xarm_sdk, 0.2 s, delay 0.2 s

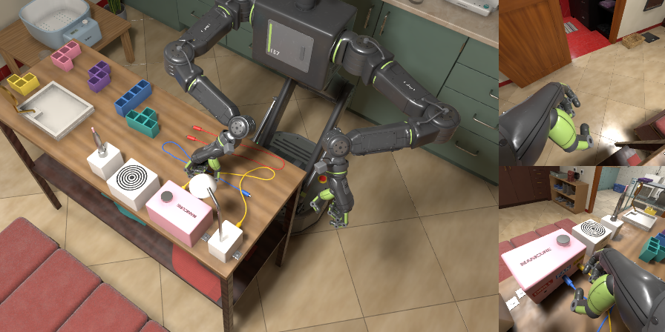R 565 -8 95, 42 19 -89, 40 -92 0, 17, tips 17 25 107, 17 69 108, 6 44 74, -10 41 65, -22 40 58. L 498 368 151, 44 -23 -87, -16 -97 17, 21, tips 17 -22 106, 17 -72 107, 7 -43 75, -10 -40 66, -22 -39 59. Base. Camera 1119 494 1277, -48 -29 -83, -55 83 3
right.set_servo_cartesian([565.2, -8.4, 95.4, -179.9, -27.6, 23.7])
right.set_gripper_position(149)
right.move_thumb(17.2, 24.6, 106.5)
right.move_index(17.1, 69.2, 107.8)
right.move_middle(6.0, 43.6, 74.1)
right.move_ring(-9.9, 41.2, 65.0)
right.move_little(-21.6, 39.6, 58.5)
left.set_servo_cartesian([498.2, 368.2, 150.9, 168.8, -27.8, -4.3])
left.set_gripper_position(182)
left.move_thumb(16.6, -22.1, 106.5)
left.move_index(16.7, -72.0, 107.2)
left.move_middle(6.6, -43.3, 74.5)
left.move_ring(-10.3, -40.3, 65.6)
left.move_little(-21.6, -38.6, 59.5)
base.move(0.0, 0.0, 0.0)

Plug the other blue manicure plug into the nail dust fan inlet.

right.set_servo_cartesian([527.1, 18.2, 102.0, -180.0, -27.5, 50.5])
right.set_gripper_position(152)
right.move_thumb(16.6, 24.9, 106.8)
right.move_index(16.6, 69.1, 107.3)
right.move_middle(5.7, 43.4, 74.0)
right.move_ring(-9.9, 40.1, 65.3)
right.move_little(-21.2, 38.6, 59.9)
left.set_servo_cartesian([498.2, 368.9, 150.6, 168.8, -27.7, -4.2])
left.set_gripper_position(184)
left.move_thumb(16.2, -21.3, 107.2)
left.move_index(17.0, -72.6, 107.4)
left.move_middle(6.6, -43.3, 74.6)
left.move_ring(-10.4, -40.4, 65.3)
left.move_little(-20.8, -38.6, 59.6)
